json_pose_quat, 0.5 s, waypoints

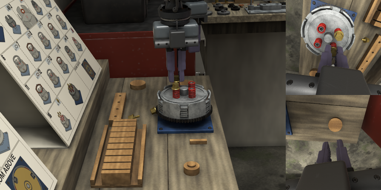R 309 -201 120, 0 0 -100, 26 -97 0, 17. L 357 -19 108, 0 0 -100, 100 8 0, 12. Base. Camera 374 922 468, 6 -92 -40, -100 -4 -5
{"right": {"position": [0.309, -0.201, 0.120], "rotation": [0.001, -0.991, -0.130, 0.000], "gripper": 0.017}, "left": {"position": [0.357, -0.019, 0.108], "rotation": [0.001, 0.677, 0.736, 0.000], "gripper": 0.012}, "base": [0.000, 0.000, 0.000]}

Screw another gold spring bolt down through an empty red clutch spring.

{"right": {"position": [0.309, -0.201, 0.119]}, "left": {"position": [0.357, -0.019, 0.107], "rotation": [0.001, 0.927, 0.374, 0.000], "gripper": 0.000}}
